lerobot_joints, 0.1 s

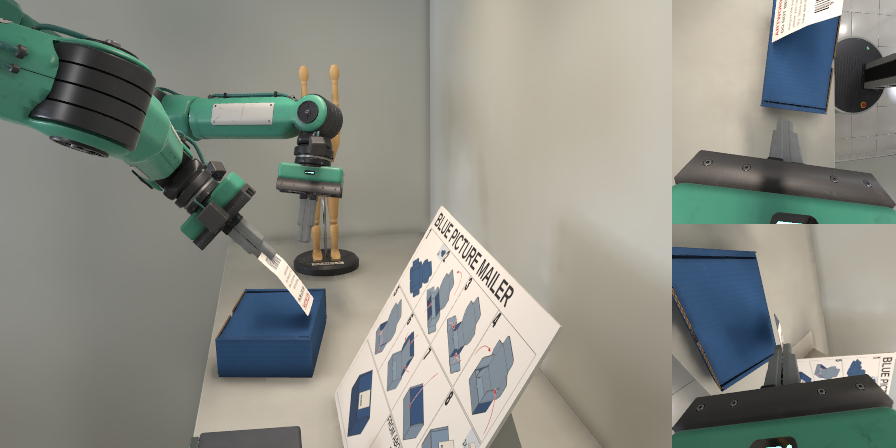R joints 72 2 -109 92 26 -85 21, 580 95 939, 71 -5 -71, 70 -6 71, 0. L joints 46 36 -48 76 75 -91 -70, 633 264 920, -15 -33 -93, -99 13 11, 0. Torso joints 779. Base. Camera 686 -1003 1266, 0 97 -25, 100 -1 -3
{"right_j1.pos": 71.8, "right_j2.pos": 2.1, "right_j3.pos": -108.8, "right_j4.pos": 92.2, "right_j5.pos": 25.6, "right_j6.pos": -84.9, "right_j7.pos": 20.5, "right_grip.pos": 0, "left_j1.pos": 46.0, "left_j2.pos": 36.3, "left_j3.pos": -48.0, "left_j4.pos": 75.5, "left_j5.pos": 74.9, "left_j6.pos": -90.9, "left_j7.pos": -70.5, "left_grip.pos": 0, "t1.pos": 778.8, "forward.pos": 0.0, "left.pos": 0.0, "turn_left.pos": 0.0}

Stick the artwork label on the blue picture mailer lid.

{"right_j1.pos": 71.1, "right_j2.pos": -0.5, "right_j3.pos": -108.1, "right_j4.pos": 89.2, "right_j5.pos": 25.8, "right_j6.pos": -85.0, "right_j7.pos": 20.1, "right_grip.pos": 0, "left_j1.pos": 46.0, "left_j2.pos": 36.2, "left_j3.pos": -48.0, "left_j4.pos": 75.6, "left_j5.pos": 74.8, "left_j6.pos": -90.9, "left_j7.pos": -70.3, "left_grip.pos": 0, "t1.pos": 778.8, "forward.pos": 0.1, "left.pos": 0.1, "turn_left.pos": 0.0}
